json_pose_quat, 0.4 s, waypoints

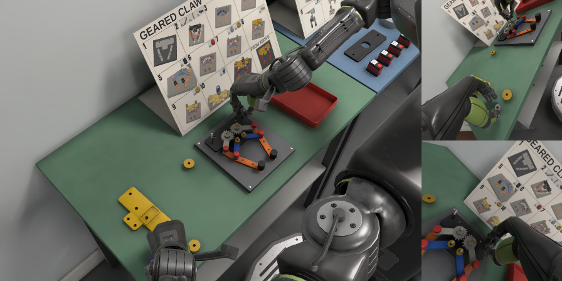R 447 -55 58, 1 0 -100, 98 18 1, 6, tips 15 35 124, 24 55 125, 6 57 125, -10 43 56, -22 42 51. L 286 320 40, -1 -1 -100, -87 50 1, 24, tips 15 -27 124, 24 -66 126, 6 -67 125, -10 -40 66, -22 -39 60. Base. Camera 16 492 915, 40 -40 -82, -70 -71 0
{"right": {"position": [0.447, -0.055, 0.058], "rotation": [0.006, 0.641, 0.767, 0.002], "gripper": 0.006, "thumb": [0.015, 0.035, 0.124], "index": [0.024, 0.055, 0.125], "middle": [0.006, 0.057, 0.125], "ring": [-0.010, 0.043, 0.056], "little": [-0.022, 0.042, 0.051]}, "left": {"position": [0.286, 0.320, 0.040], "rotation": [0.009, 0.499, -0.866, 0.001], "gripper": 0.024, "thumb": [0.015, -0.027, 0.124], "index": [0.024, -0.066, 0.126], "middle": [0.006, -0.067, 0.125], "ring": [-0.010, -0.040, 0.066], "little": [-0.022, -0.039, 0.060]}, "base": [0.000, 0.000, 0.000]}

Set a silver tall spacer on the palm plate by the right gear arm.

{"right": {"position": [0.446, -0.056, 0.049], "gripper": 0.000, "thumb": [0.018, 0.050, 0.119], "index": [0.021, 0.047, 0.122], "middle": [0.006, 0.051, 0.122], "little": [-0.022, 0.042, 0.050]}, "left": {"little": [-0.021, -0.039, 0.060]}}
